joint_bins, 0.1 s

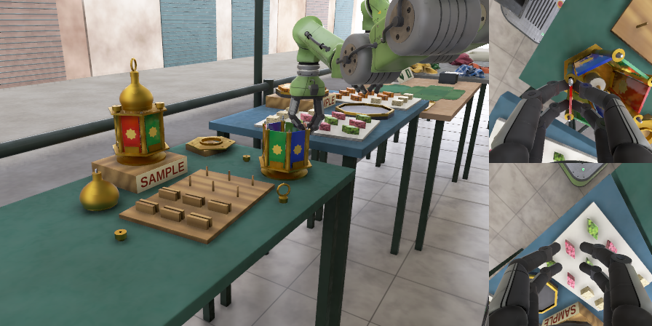R joints 40 -17 74 57 117 151 25, 392 -461 202, 0 0 -100, 61 79 0, 28, tips 19 -22 146, 18 22 146, -18 22 146, -18 -22 146. L joints -41 8 46 49 134 129 32, 448 -125 130, 0 0 -100, 79 61 0, 0, tips 19 7 145, 18 -7 146, -18 -7 146, -18 7 146. Torso joints 798. Base. Camera -38 878 422, 54 -77 -34, -82 -57 0

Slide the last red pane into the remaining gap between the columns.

128 128 128 128 128 128 128 58 128 128 128 128 128 128 128 128 128 128 128 128 128 128 127 128 129 127 129 0 128 128 128 128 128 128 128 128 128 128 128 128 128 128 128 128
